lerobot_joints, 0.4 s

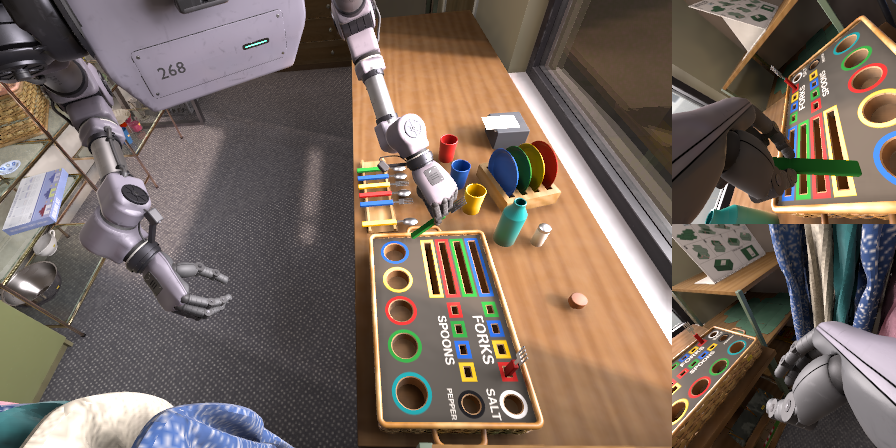R joints -59 3 139 40 -40 15, 176 -156 273, 9 72 -69, 96 -25 -14, 26, tips 15 26 125, 22 67 125, 5 67 125, -13 68 122, -33 68 109. L joints -55 26 104 -62 -10 76, 195 364 176, 18 17 -97, -98 12 -16, 3, tips 13 -34 123, 21 -58 125, 5 -45 63, -12 -42 56, -28 -39 51. Torso joints 713. Base. Camera 603 -73 851, -60 24 -77, 48 87 -9
{"right_j1.pos": -59.1, "right_j2.pos": 2.8, "right_j3.pos": 139.1, "right_j4.pos": 39.5, "right_j5.pos": -40.1, "right_j6.pos": 15.1, "right_grip.pos": 27, "right_thumb_x.pos": 15.2, "right_thumb_y.pos": 26.0, "right_thumb_z.pos": 124.5, "right_index_x.pos": 22.3, "right_index_y.pos": 67.4, "right_index_z.pos": 125.3, "right_middle_x.pos": 5.0, "right_middle_y.pos": 66.9, "right_middle_z.pos": 125.4, "right_ring_x.pos": -12.6, "right_ring_y.pos": 67.8, "right_ring_z.pos": 121.8, "right_little_x.pos": -32.5, "right_little_y.pos": 68.3, "right_little_z.pos": 109.5, "left_j1.pos": -54.6, "left_j2.pos": 26.2, "left_j3.pos": 103.9, "left_j4.pos": -61.8, "left_j5.pos": -9.7, "left_j6.pos": 75.7, "left_grip.pos": 3, "left_thumb_x.pos": 13.3, "left_thumb_y.pos": -33.9, "left_thumb_z.pos": 123.2, "left_index_x.pos": 21.4, "left_index_y.pos": -58.3, "left_index_z.pos": 124.9, "left_middle_x.pos": 5.0, "left_middle_y.pos": -44.7, "left_middle_z.pos": 63.0, "left_ring_x.pos": -11.7, "left_ring_y.pos": -42.0, "left_ring_z.pos": 56.0, "left_little_x.pos": -27.6, "left_little_y.pos": -39.4, "left_little_z.pos": 51.4, "t1.pos": 712.7, "forward.pos": 0.0, "left.pos": 0.0, "turn_left.pos": 0.0}

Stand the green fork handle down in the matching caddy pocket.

{"right_j1.pos": -59.0, "right_j2.pos": 2.9, "right_j3.pos": 139.1, "right_j4.pos": 39.6, "right_j5.pos": -40.1, "right_j6.pos": 15.2, "right_grip.pos": 27, "right_thumb_x.pos": 15.3, "right_thumb_y.pos": 25.6, "right_thumb_z.pos": 124.5, "right_index_x.pos": 22.3, "right_index_y.pos": 67.2, "right_index_z.pos": 125.6, "right_middle_x.pos": 5.0, "right_middle_y.pos": 67.2, "right_middle_z.pos": 125.4, "right_ring_x.pos": -13.0, "right_ring_y.pos": 67.7, "right_ring_z.pos": 121.8, "right_little_x.pos": -32.4, "right_little_y.pos": 68.4, "right_little_z.pos": 109.4, "left_j1.pos": -42.2, "left_j2.pos": 16.8, "left_j3.pos": 98.7, "left_j4.pos": -75.6, "left_j5.pos": -17.1, "left_j6.pos": 67.6, "left_grip.pos": 0, "left_thumb_x.pos": 19.9, "left_thumb_y.pos": -56.1, "left_thumb_z.pos": 114.2, "left_index_x.pos": 19.5, "left_index_y.pos": -36.0, "left_index_z.pos": 114.1, "left_middle_x.pos": 5.0, "left_middle_y.pos": -44.7, "left_middle_z.pos": 63.0, "left_ring_x.pos": -11.5, "left_ring_y.pos": -41.2, "left_ring_z.pos": 56.4, "left_little_x.pos": -27.2, "left_little_y.pos": -38.9, "left_little_z.pos": 52.1, "t1.pos": 712.8, "forward.pos": 0.0, "left.pos": 0.0, "turn_left.pos": 0.0}
